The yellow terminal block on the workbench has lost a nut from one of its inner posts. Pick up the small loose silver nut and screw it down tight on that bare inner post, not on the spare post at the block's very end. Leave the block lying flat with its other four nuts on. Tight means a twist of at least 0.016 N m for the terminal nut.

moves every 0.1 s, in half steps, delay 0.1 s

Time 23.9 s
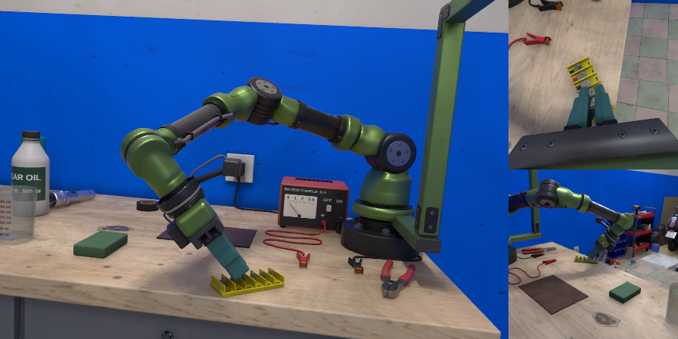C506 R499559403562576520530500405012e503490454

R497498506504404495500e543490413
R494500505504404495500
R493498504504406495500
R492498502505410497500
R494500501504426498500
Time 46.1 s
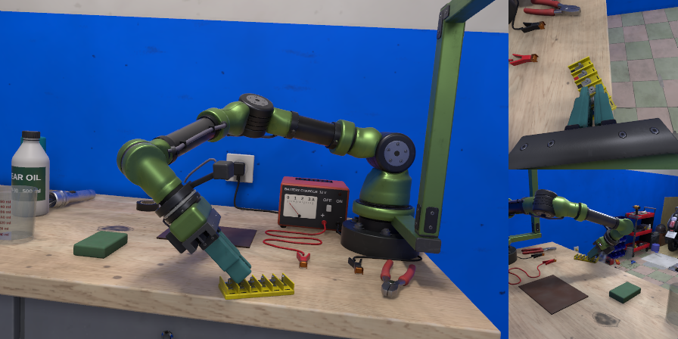C506 R501559400571571500501500400012e499497463

R498500501
R498494501500500500520e499502503
R500484500e500498504
R502478499
R500484500
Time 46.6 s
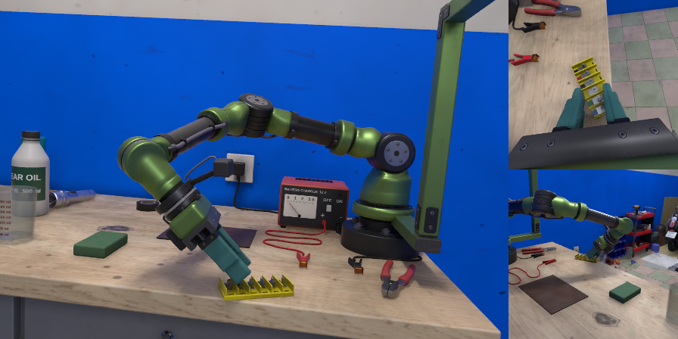C506 R501558400571571500501499400032e499497464

hold
hold
hold
R503506494500486500480
R505512488500474500500
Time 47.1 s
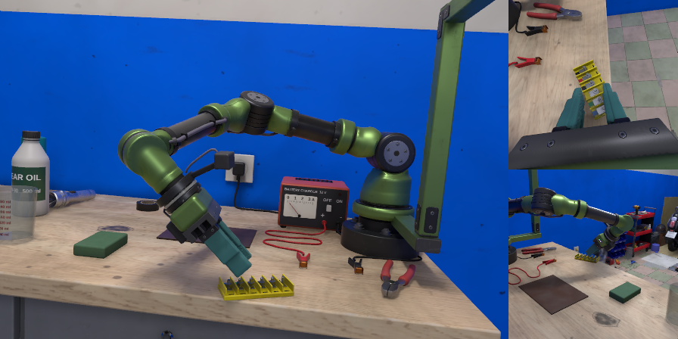C506 R501556400571571501502499400032e500496464

R504514491500480500500
R502514499
R500512500
R500508500500500500486
R500504500
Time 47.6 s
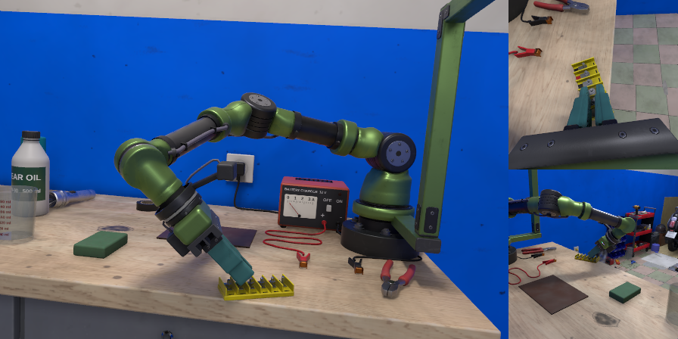C506 R501559398570571509513499401008e500497457

R500502500500502500500
R501502497500518500500
R501504497500532500505
R499502498500526500500
hold
